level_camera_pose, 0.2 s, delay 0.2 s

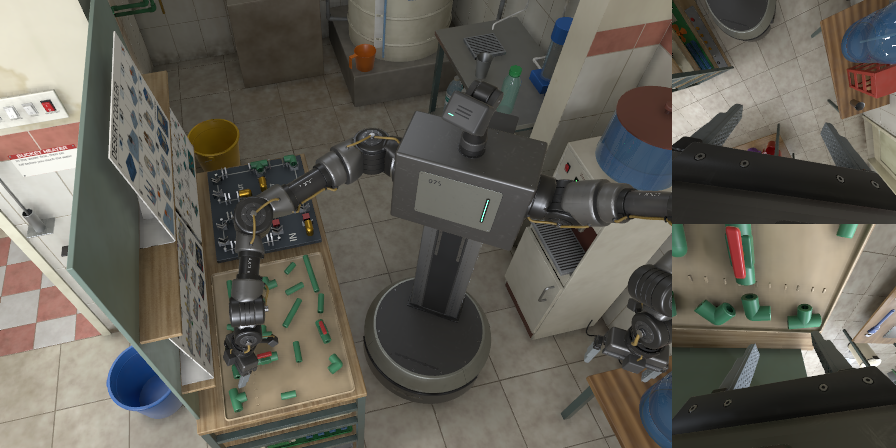R -333 1444 538, -30 93 -19, 53 0 -85, 73. L 584 1151 430, 0 100 0, 92 0 -38, 110. Camera 1549, -3 81 59, 100 3 0
R417861384470593481553500415073 L646788357500600500592500462110

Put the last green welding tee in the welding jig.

R415871372465593485539500408073
